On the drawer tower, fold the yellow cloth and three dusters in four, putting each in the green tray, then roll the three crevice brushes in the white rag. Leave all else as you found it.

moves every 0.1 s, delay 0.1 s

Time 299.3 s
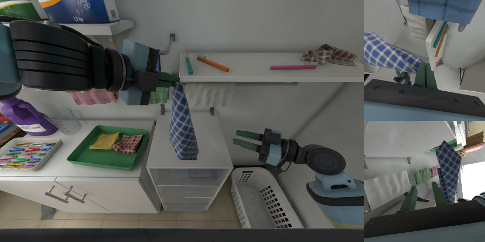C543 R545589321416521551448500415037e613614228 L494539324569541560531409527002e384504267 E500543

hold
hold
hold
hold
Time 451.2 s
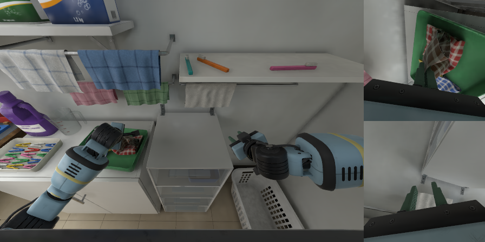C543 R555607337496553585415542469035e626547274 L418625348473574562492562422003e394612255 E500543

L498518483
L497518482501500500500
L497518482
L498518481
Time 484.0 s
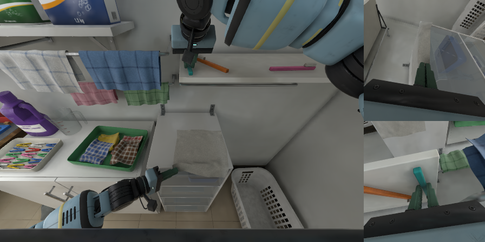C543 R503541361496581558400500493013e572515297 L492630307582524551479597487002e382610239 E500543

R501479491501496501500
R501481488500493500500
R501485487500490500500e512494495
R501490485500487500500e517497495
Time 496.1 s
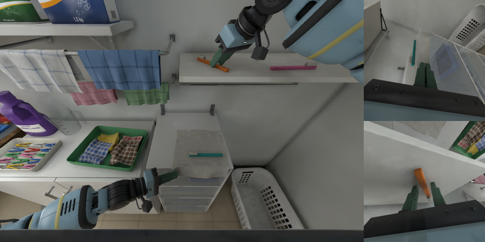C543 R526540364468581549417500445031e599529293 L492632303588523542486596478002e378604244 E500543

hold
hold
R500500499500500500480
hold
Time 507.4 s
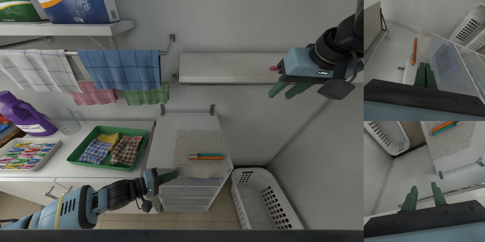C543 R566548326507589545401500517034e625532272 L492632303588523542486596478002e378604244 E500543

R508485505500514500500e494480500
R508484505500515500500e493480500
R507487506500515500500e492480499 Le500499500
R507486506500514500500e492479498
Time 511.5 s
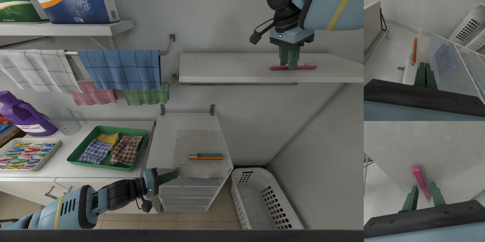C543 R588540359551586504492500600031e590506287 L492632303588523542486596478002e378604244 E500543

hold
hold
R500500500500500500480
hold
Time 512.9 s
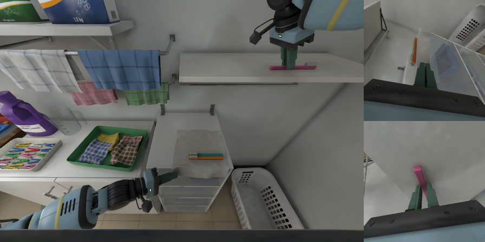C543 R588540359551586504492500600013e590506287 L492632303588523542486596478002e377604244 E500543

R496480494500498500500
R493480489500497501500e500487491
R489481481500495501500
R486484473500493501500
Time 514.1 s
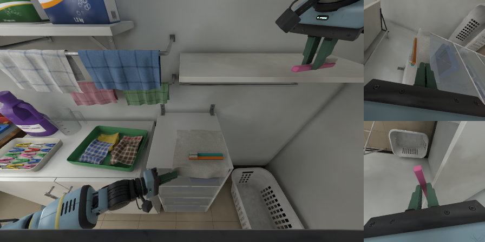C543 R577530327542588520459500591013e609498267 L492632303588523542486596478002e378604244 E500543

R493506483499487501500
R493507487499488500500
R493509489500488500500
R493510490500487500500
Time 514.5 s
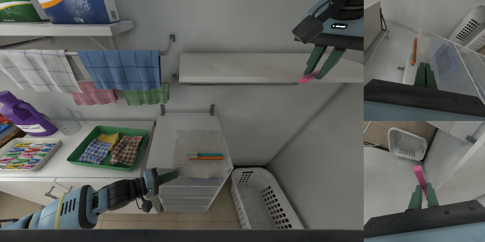C543 R574532320537589526442500582013e615500262 L492632303588523542486596478002e377604244 E500543

R494510491500487500500
R494512491499488500500
R493513491499488500500
R493514492500488500500e509506493
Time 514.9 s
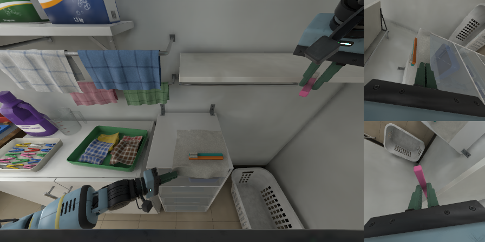C543 R572537316532589533428500569013e619503260 L492632303588523542486596478002e377604244 E500543

R494514493500488500500
R494514493500487500500
R493515494500487501500e509514500
R494515495500488501500e510517502
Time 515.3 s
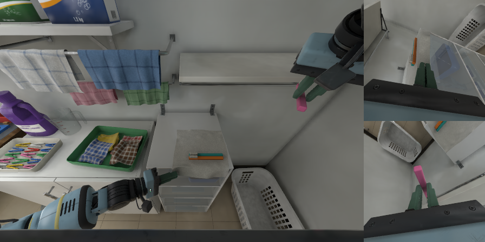C543 R569543313525589538416500554013e623506258 L492632303588523542486596478002e377604244 E500543

R494515496500488500500e508515502
R494515497500487500500
R493515498499487500500
R493514498500488500500
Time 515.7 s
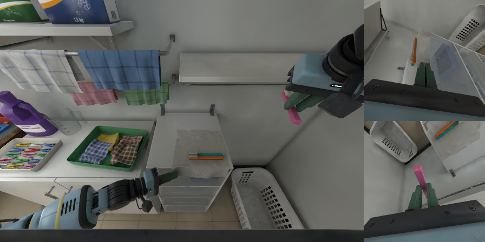C543 R566550311517589542407500538013e627513259 L492632303588523542486596478002e378604244 E500543

R493514499500488500500
R493513499500487500500
R493512500500487500500
R493512500500487500500
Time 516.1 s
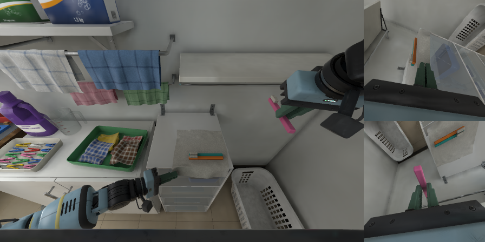C543 R563556311509589544402500520013e629517258 L492632303588523542486596478002e378604244 E500543

R494512500500488500500
R494512500500488500500
R493511501500487500500
R493512501500487500500
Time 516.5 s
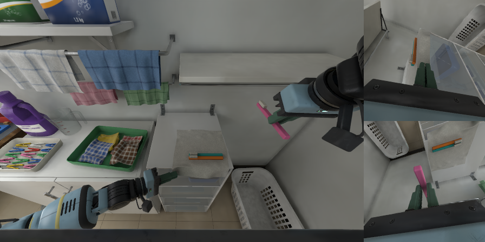C543 R560561311501589545400500501013e631521258 L492632303588523542486596478002e378604244 E500543

R493512501500488500500
R493512501500488500500e504505497
R493511501500487500500
R494511500500487500500
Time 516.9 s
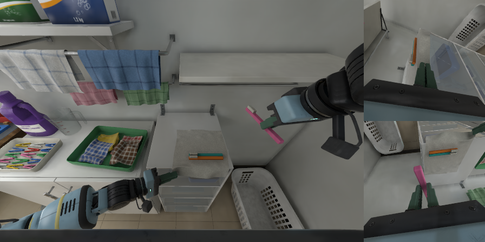C543 R557566311492589544402500483013e632524257 L492632303588523542486596477002e378604244 E500543

R494511501500488500500
R493512501500488500500
R493512501500487501500
R493512501500487500500
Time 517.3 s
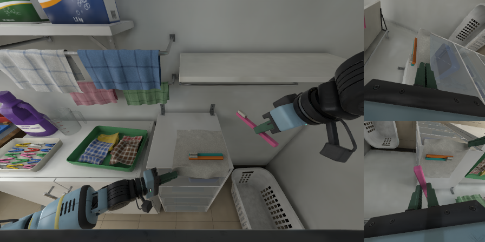C543 R554571311484589542407500464013e633527257 L492632303588523542486596478002e377604244 E500543

R493512501500488500500
R492513501500488500500
R493513502500488500500
R493513502500487500500
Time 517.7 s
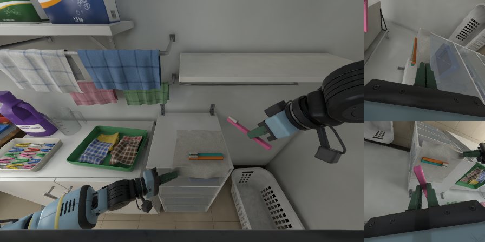C543 R551576312476589538415500448013e634530258 L492632303588523542486596478002e377604244 E500543

R493513501500487500500
R492513501500488500500e500503503
R492514502500488500500e499502504
R492514502500487500500
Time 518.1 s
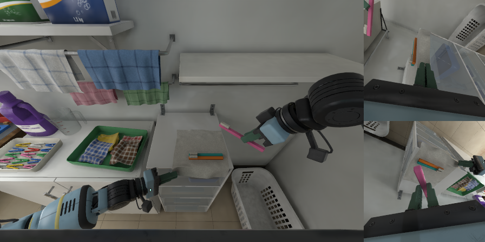C543 R548582312470589533426500433013e634533259 L492632303588523542486596478002e377604244 E500543

R492515502500487500500
R491514502500488500500
R491515502500488500500
R490515503500488500500
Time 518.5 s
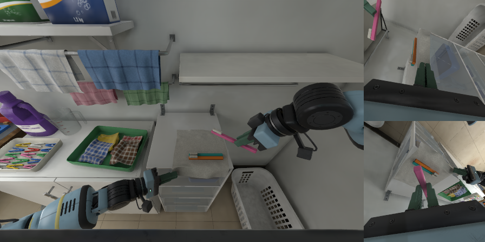C543 R544588313464589527440500420013e633535262 L492632303588523542486596478002e377604244 E500543

R490515504500487500500
R489515505500487499500
R489515506500488499500
R489516505500488500500
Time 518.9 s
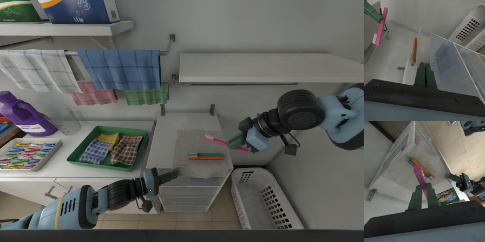C543 R540595315460590519457500410013e630537267 L492632303588523542486596478002e377604244 E500543

R489517505500488500500e490503514
R489518505500487500500
R490519505500487499500
R490520505500488499500
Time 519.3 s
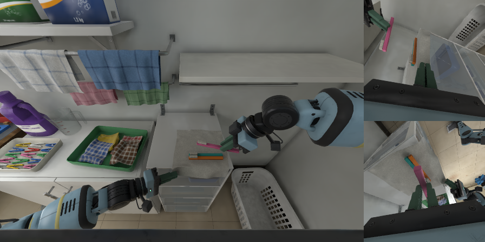C543 R535602317457590511474500403013e626539274 L492632303588523542486596478002e378604244 E500543

R491521504500488499500
R491522502500488500500
R493524501500489500500
R495524501500491500500e491509510
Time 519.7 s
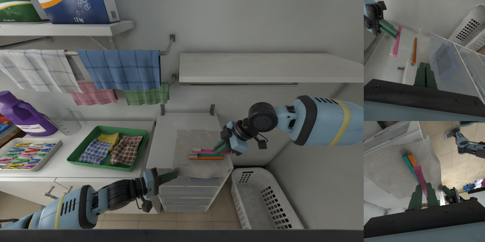C543 R531612318457590503492500400013e621543280 L492632303588523542486596478002e378604244 E500543

R496521500500493500500
R497517500500496500500
R498509500500498500500
hold
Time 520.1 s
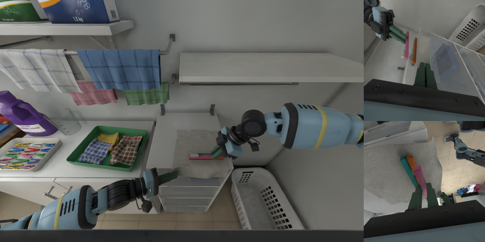C543 R529620318457590499501500400013e618547283 L492631303588523542486596478002e377604244 E500543

hold
R501502500
R501505500
R501508500
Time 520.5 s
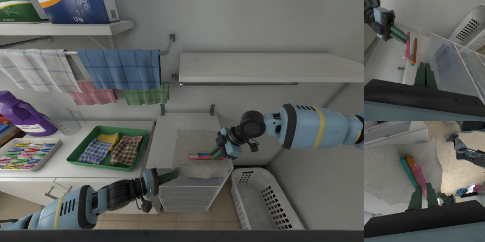C543 R529621318457590499502500400013e617547283 L492631303588523542486596478002e377604244 E500543

R500509501
R500510501
R501510500
R501508500
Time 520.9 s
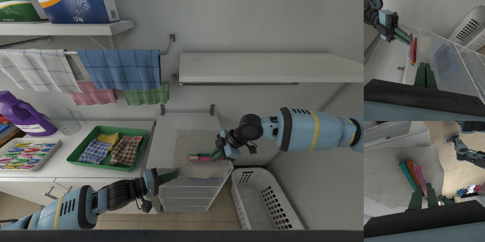C543 R530625318457590499502500400013e617549283 L492632303588523542486596478002e377604244 E500543

R500505501
R500503500
R500501500501500499500
hold
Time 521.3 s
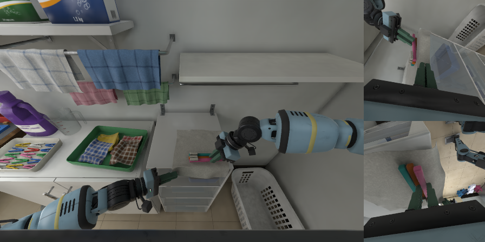C543 R530627318457590499502500400013e617551283 L492632303588523542486596478002e377604244 E500543

R500499500500500500500
hold
R500500500
R500500500500500500510
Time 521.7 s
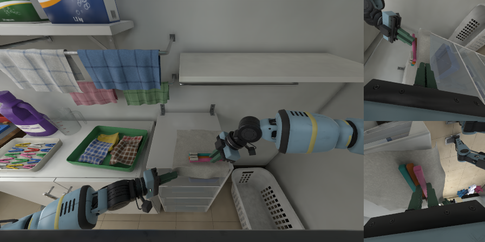C543 R530627318457590499502500400013e617550283 L492632303588523542486596478002e377604244 E500543

R499500500500500500509
hold
R500500500
hold
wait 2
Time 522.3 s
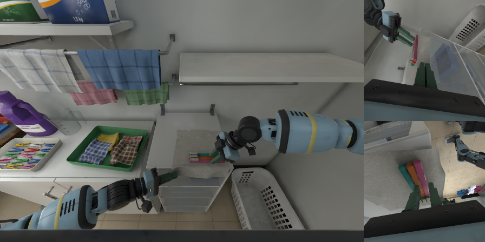C543 R530627318457590499502500400022e617551284 L492632303588523542486596478002e377604244 E500543

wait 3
R502494500500500502500
R504488499500500505503
R508485499500501508500
R510486498500501510500
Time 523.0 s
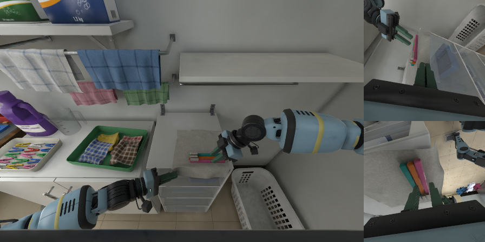C543 R531623318453588499501500400025e619550282 L492631303588523542486596478002e378604244 E500543

R514491497500501511500
R516497496500502512500e520507474
R519500494501503513500e520508471
R520500493501503513500
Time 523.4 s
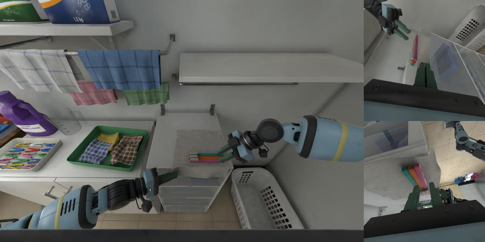C543 R537620317439579501498500400025e627553272 L492632304588523542486596478002e377604244 E500543

R520502492500503513500
R519500493500503512500
R517500493500503512500
R515500493500503512500
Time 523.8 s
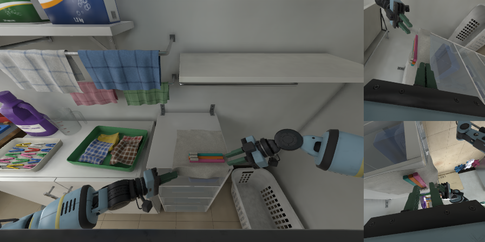C543 R546621314425567504494500400025e635557260 L492632303588523542486596478002e377604244 E500543

R514503492500504512500
R512505491500505512500
R511506491499504512500
R511508491499504512500
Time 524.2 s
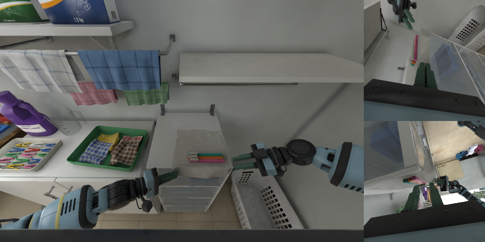C543 R551622311415552509488498401025e639560250 L492632304588523542486596478002e377604244 E500543

R510510491499505512500
R508511491499505512500
R506510493500504510500e500512491
R504509495500503508500e499516491
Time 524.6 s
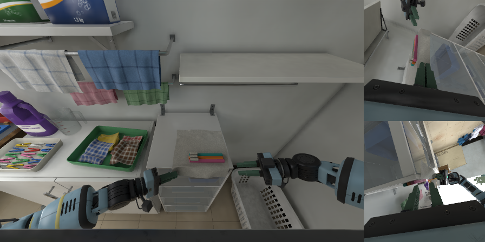C543 R555626307408537515482493402025e640564244 L492632304588523542486596478002e378604244 E500543

R502508496500502507500e498519489
R502508497499502508500e497523487
R501510497499503509500e495527486
R500512497499503509500e493530485
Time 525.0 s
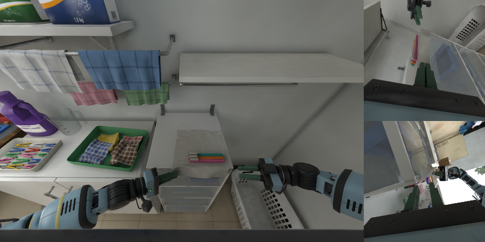C543 R557630306405527518479490403025e639572239 L492632303588523542486596478002e378604244 E500543

R499513498500503511500e489534486
R497517498500503512500e486536487
R495518498499503512500e484536489
R494517498499503510500e483532491
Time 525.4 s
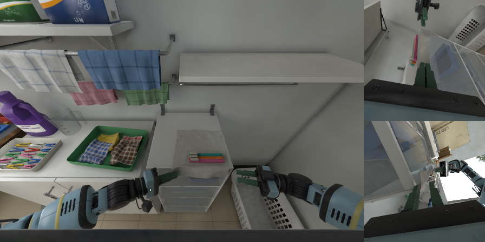C543 R556636304403511522477486404025e635586233 L492632303588523542486596478002e377604244 E500543

R494514499500502508500
R495511500500502506500
R497506500
R499502499500500501500
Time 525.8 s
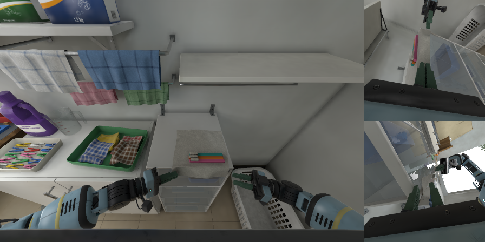C543 R554642304403500525475482405025e629597231 L492632303588523542486596478002e378604244 E500543

hold
hold
R499500501499500500500
R497501502e496506498
R495501502499500501500e494508497
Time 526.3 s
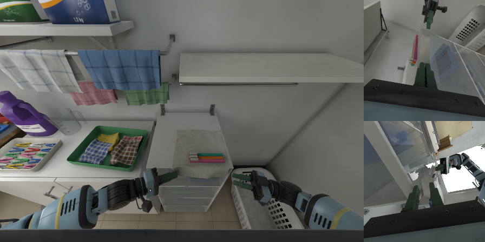C543 R553642304403500525476482405025e628598231 L492632303588523542486596478002e378604244 E500543

R495501502498500501500e495507498
R494500502e496506499
R493501501499500500500e496506498
R492500500499500500500e495506497
